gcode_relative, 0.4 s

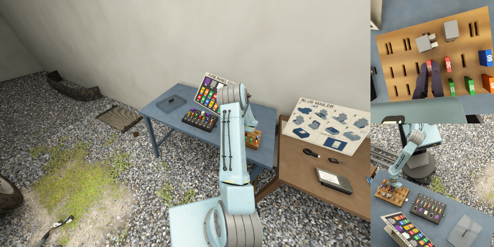R 542 -365 65, 43 -38 -82, -67 -75 0, 7. Base. Head -12 43. Camera 22 168 713, 72 -15 -68, -20 -98 0

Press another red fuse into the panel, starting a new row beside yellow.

G91 G1 X18.3 Y25.5 Z37.0 A0.0 B0.0 C0.0 S0.0
